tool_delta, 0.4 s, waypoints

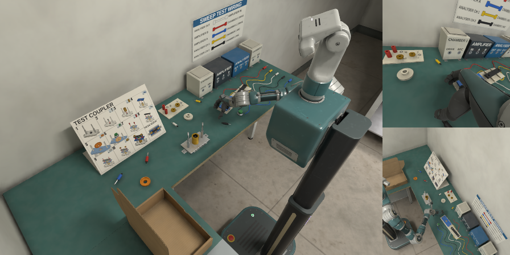R 160 1056 1131, -40 91 -6, -16 0 99, 74, tips 15 3 125, 24 92 126, 6 93 126, -10 40 66, -22 39 60. Base. Camera 1113, 0 72 69, 100 0 0

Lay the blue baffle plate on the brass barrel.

R473533488511483470485t501508500i500496500m500496500r500500499l501500499 B500500500
